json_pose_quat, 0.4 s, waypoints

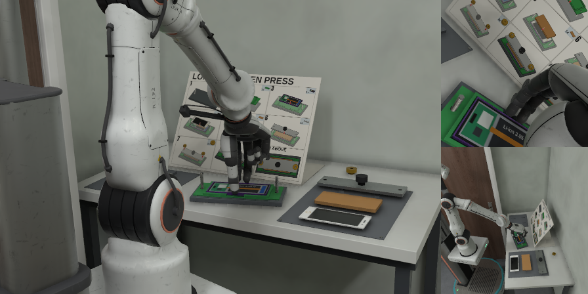R 521 192 42, 1 0 -100, 88 47 1, 59, tips 21 27 177, 33 107 178, 9 107 178, -14 58 92, -30 56 83. Base. Camera -497 -710 519, 70 66 -27, 68 -73 -3
{"arm": {"position": [0.521, 0.192, 0.042], "rotation": [0.003, 0.515, 0.857, 0.003], "gripper": 0.059, "thumb": [0.021, 0.027, 0.177], "index": [0.033, 0.107, 0.178], "middle": [0.009, 0.107, 0.178], "ring": [-0.014, 0.058, 0.092], "little": [-0.030, 0.056, 0.083]}, "base": [0.000, 0.000, 0.000]}

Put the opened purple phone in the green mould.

{"arm": {"position": [0.521, 0.191, 0.047], "gripper": 0.060, "thumb": [0.022, 0.026, 0.177], "index": [0.034, 0.107, 0.178], "ring": [-0.014, 0.057, 0.094], "little": [-0.030, 0.056, 0.085]}}
